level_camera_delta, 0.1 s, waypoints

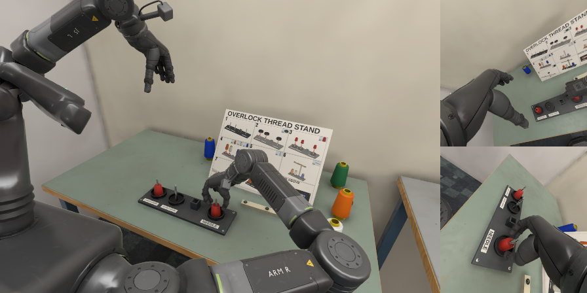R -5 535 595, 0 100 0, -83 0 56, 40, tips 15 19 125, 24 74 125, 7 75 126, -10 41 63, -21 39 59. L -164 153 652, 0 100 0, -32 0 -95, 96, tips 15 12 123, 21 -106 124, 4 -106 125, -13 -107 122, -28 -104 102. Base. Camera 1333, 1 47 88, 100 -1 0

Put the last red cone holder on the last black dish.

R500459500500499500501t500500500i500501500m500500500r500500501l500500501 L499500500500500500500
